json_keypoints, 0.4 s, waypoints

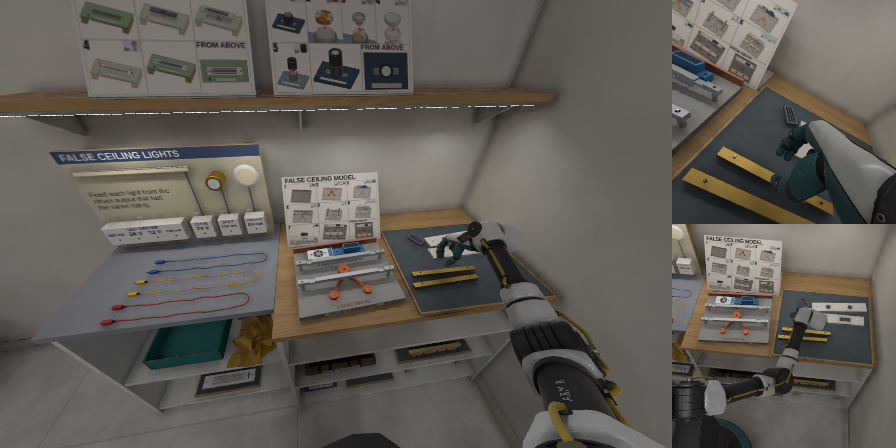R 522 -583 891, 6 20 -98, 99 -16 3, 26, tips 15 26 124, 24 67 126, 6 68 125, -10 40 66, -21 39 60. Base. Camera 92 -33 1469, 77 -25 -59, -30 -95 1
{"arm": {"points": [514.3, -606.9, 1008.0, 498.7, -579.5, 889.9, 544.4, -587.0, 891.2], "thumb": [14.7, 25.8, 124.0], "index": [23.6, 66.8, 125.6], "middle": [6.5, 67.6, 125.2], "ring": [-9.9, 40.2, 66.2], "little": [-21.5, 39.1, 59.8]}, "base": [0.0, 0.0, 0.000]}

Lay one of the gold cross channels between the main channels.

{"arm": {"points": [510.4, -627.9, 983.5, 496.0, -599.8, 865.5, 541.4, -607.5, 867.0], "thumb": [14.6, 25.9, 124.0], "index": [23.6, 66.7, 125.6], "middle": [6.5, 67.6, 125.3], "ring": [-10.1, 40.3, 66.5], "little": [-20.8, 39.1, 59.4]}, "base": [0.0, -0.1, 0.000]}
